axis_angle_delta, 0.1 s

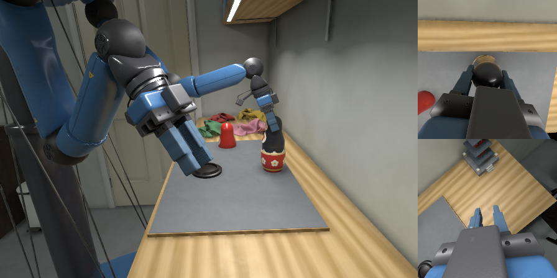R 461 -436 296, 51 -29 -81, -50 -87 0, 28. L 705 105 192, 34 -6 -94, -16 -99 0, 60. Base. Camera 498 -786 449, -4 95 -32, 100 3 -6

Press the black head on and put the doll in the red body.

right position: 0.0 0.0 0.0
left position: -0.1 0.0 -2.5; rotation: -0.10 -0.99 0.01 0.1; gripper: 5.1
base: 0.0 0.0 0.0
